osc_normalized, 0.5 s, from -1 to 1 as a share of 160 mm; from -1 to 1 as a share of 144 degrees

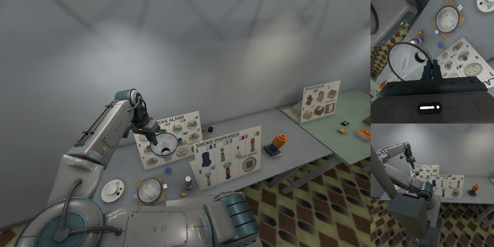R 365 252 332, -11 -22 -97, 42 87 -25, 3. Base. Camera 4 143 813, 70 -6 -72, -9 -100 0

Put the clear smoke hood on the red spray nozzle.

[0.082, -0.741, 0.114, 0.002, 0.000, -0.088, 1.00, 0.000, 0.000, 0.000]
